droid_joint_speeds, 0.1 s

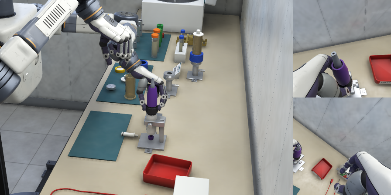R joints 122 56 -79 115 -90 97 -122, 471 -223 375, 0 0 -100, 100 0 0, 15, tips 15 26 124, 15 68 125, 6 44 74, -10 40 66, -22 39 59. L joints 82 23 -82 111 44 -82 109, 550 -44 141, 9 -41 -91, -97 -22 0, 31, tips 17 -23 124, 23 -69 125, 5 -69 125, -10 -42 56, -22 -42 51. Torso joints 597. Camera 712 -1379 897, -12 87 -47, 99 15 2

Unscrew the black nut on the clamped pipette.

[-0.01, 0.01, -0.01, 0.02, -0.01, -0.01, 0.01, 0.84, 0.000, 0.000, 0.000, 0.000, 0.000, 0.000, 0.000, 0.000, 0.000, 0.000, 0.000, 0.000, 0.000, 0.000, 0.000, 0.01, -0.68, -0.06, -0.40, -0.04, -1.34, 1.49, 0.84, 0.000, 0.000, 0.000, 0.000, 0.000, 0.000, 0.000, 0.000, 0.000, 0.000, 0.000, 0.000, 0.000, 0.000, 0.000, 0.008]
